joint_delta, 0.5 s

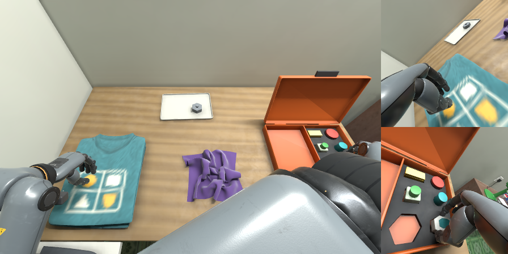R joints -48 23 48 101 40 -53 14, 64 -722 40, -6 3 -100, 48 -87 -5, 20, tips 16 19 123, 25 66 125, 6 45 63, -14 43 56. L joints -6 35 -19 136 31 -78 4, 437 165 127, -2 1 -100, -81 58 2, 14, tips 17 -31 124, 25 -62 125, 6 -62 125, -14 -63 121. Torso joints 710. Base. Camera 114 -34 655, 52 -28 -81, -47 -88 0

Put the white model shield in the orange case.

R500499500500499500500485t504514498i499486496m500500500r500500500 L500500500500500500500499t500500500i500500500m500501500r500500500 B500500500
